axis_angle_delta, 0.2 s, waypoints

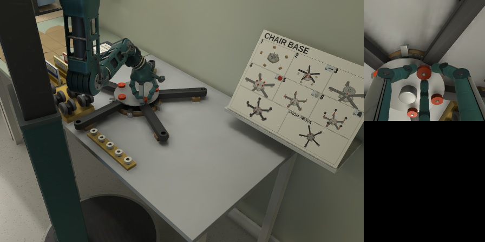R 293 135 851, 0 0 -100, -100 2 0, 34, tips 0 -26 152, 22 13 152, -22 13 153. Base. Camera -169 -935 1640, 41 67 -61, 87 -50 4

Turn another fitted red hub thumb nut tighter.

position: 0.0 0.0 -0.1; rotation: 0.32 -0.54 0.78 0.3; gripper: 3.4; thumb: 0.0 0.0 0.0; index: 0.0 0.0 0.0; middle: 0.0 0.0 0.0
base: 0.0 0.0 0.0
